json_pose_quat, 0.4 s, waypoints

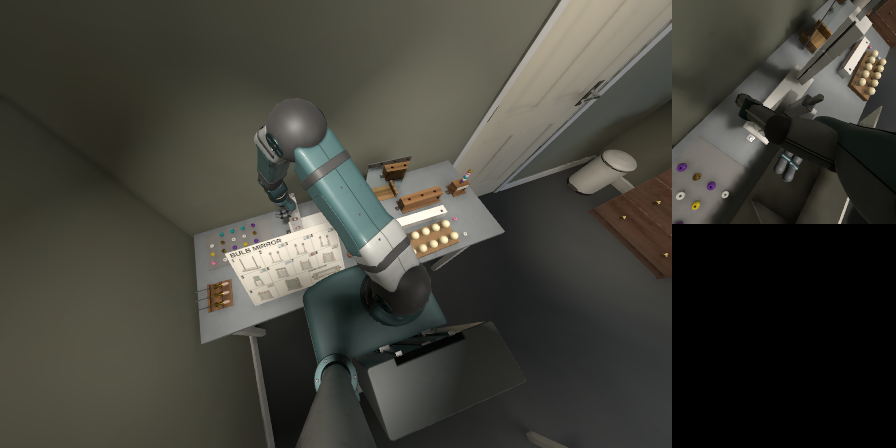R 505 236 245, 0 59 -81, -6 -81 -59, 0, tips 106 42 68, 20 40 112, 5 40 110. Base. Head -18 62. Camera 0 154 1028, 45 -14 -88, -31 -95 0
{"arm": {"position": [0.505, 0.236, 0.245], "rotation": [0.309, -0.951, 0.028, 0.009], "gripper": 0.000, "thumb": [0.106, 0.042, 0.068], "index": [0.020, 0.040, 0.112], "middle": [0.005, 0.040, 0.110]}, "base": [0.000, 0.000, 0.000], "head": [-0.312, 1.082]}

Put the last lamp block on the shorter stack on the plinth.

{"arm": {"position": [0.502, 0.239, 0.267], "rotation": [0.309, -0.951, 0.020, 0.011], "thumb": [0.109, 0.032, 0.065], "index": [0.020, 0.041, 0.112]}}
